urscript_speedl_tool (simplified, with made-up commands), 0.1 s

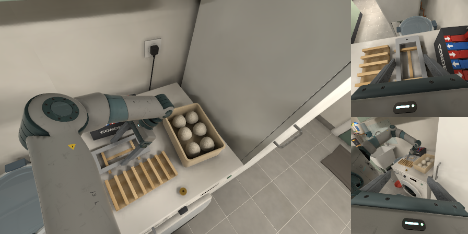R 571 360 143, -88 43 20, 36 34 87, 128. L -129 668 312, -58 73 -35, -52 0 85, 99. Base. Camera 701, 11 79 60, 99 -14 0

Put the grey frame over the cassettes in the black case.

right: speedl(in_tool([0.000, 0.000, 0.000, 0.00, 0.00, 0.00]), a=5)
right: rq_move(0)
left: speedl(in_tool([0.025, -0.004, -0.022, 0.00, 0.00, 0.00]), a=5)
left: rq_move(86)
set_base([0.000, 0.000, 0.00])
